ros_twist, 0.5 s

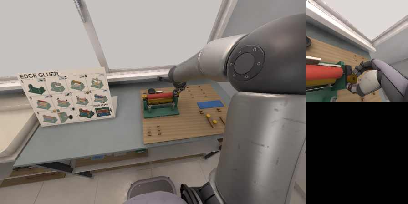R 536 -217 921, 0 0 -100, 71 -70 0, 27, tips 13 19 105, 20 58 105, 5 58 105, -9 36 47. Base. Head -8 49. Camera 128 -12 1330, 65 -10 -75, -15 -99 0

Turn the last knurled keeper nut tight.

twist: {linear: {x: 0.000, y: 0.002, z: -0.002}, angular: {x: 0.01, y: 0.01, z: 1.87}}
gripper: {position: 0.035}
thumb: {thumb_x: -0.002, thumb_y: -0.004, thumb_z: 0.000}
index: {index_x: 0.000, index_y: 0.006, index_z: 0.002}
middle: {middle_x: 0.000, middle_y: 0.004, middle_z: 0.000}
ring: {ring_x: 0.001, ring_y: -0.005, ring_z: 0.015}
cmd_vel: {linear: {x: 0.000, y: 0.000}, angular: {z: 0.000}}
head: {pan: 0.00, tilt: 0.00}
